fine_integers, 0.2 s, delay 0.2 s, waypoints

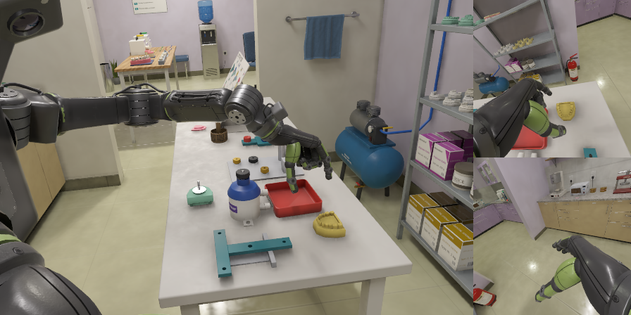R 418 -344 328, 73 18 -66, 24 -97 0, 96, tips 15 -12 123, 21 106 124, 4 106 125, -13 107 122, -28 104 102. L 614 244 128, 16 -28 -95, -95 -32 -7, 51, tips 15 -2 125, 15 -92 126, 6 -44 74, -10 -41 66, -21 -38 59. Base. Camera 386 -415 497, 9 91 -41, 99 -13 -6
41848,-34446,32814,-27481,-3396,-12529,9600,1497,-1205,12306,2109,10567,12423,396,10636,12531,-1254,10673,12161,-2815,10439,10221,61406,24375,12763,24067,-17484,4496,5073,1485,-201,12467,1502,-9184,12561,641,-4363,7389,-1001,-4063,6579,-2136,-3847,5911,0,0,0

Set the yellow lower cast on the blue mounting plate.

41847,-34490,32802,-27470,-3548,-12565,9600,1492,-1201,12307,2112,10562,12425,393,10631,12533,-1256,10666,12164,-2815,10434,10224,64251,22994,9763,22969,-20718,1565,4967,1493,-278,12468,1516,-9135,12540,640,-4373,7372,-1008,-4085,6584,-2104,-3851,5913,1,-8,-2
